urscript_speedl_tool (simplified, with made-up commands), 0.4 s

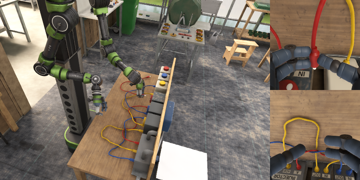R -148 955 799, 29 94 -20, 21 15 97, 29, tips 0 -24 129, 12 23 131, -12 23 131. L 139 994 1040, 29 95 -15, 35 4 94, 8, tips 0 11 127, 12 -14 129, -12 -13 130. Base. Camera 1895, 5 67 74, 100 -8 0

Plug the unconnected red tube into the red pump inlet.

right: speedl(in_tool([-0.001, -0.002, 0.002, 0.00, 0.00, 0.00]), a=5)
right: rq_move(195)
right: set_thumb([0.000, 0.000, 0.000])
right: set_index([0.000, 0.000, 0.000])
right: set_middle([0.000, 0.000, 0.000])
left: speedl(in_tool([-0.062, -0.038, 0.095, -0.05, 0.06, 0.05]), a=5)
left: rq_move(255)
left: set_thumb([0.000, 0.000, 0.000])
left: set_index([0.000, 0.000, 0.000])
left: set_middle([0.000, 0.000, 0.000])
set_base([0.000, 0.000, 0.000])
